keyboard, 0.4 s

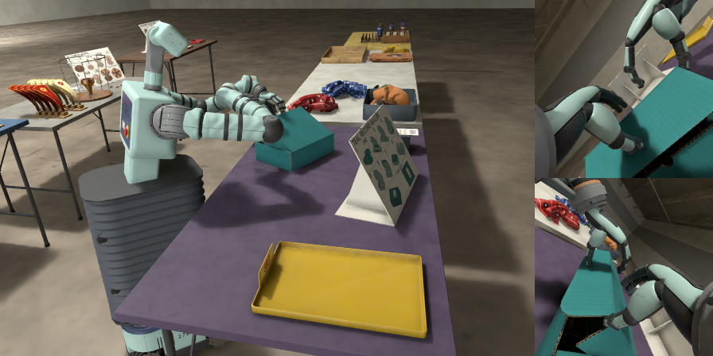R -38 517 1661, 36 91 19, 82 -40 41, 58, tips 12 4 105, 18 74 105, 3 74 105. L 8 526 1740, 38 85 -36, -61 52 60, 59, tips 11 -3 104, 18 -74 105, 4 -74 105. Base. Camera 698, -3 43 90, 100 6 0

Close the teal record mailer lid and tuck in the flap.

R> d5 r16 s7 x16 thumb 2 2 0 L> d6 r17 s5 i1 q1 j1 x2 thumb 1 -1 1
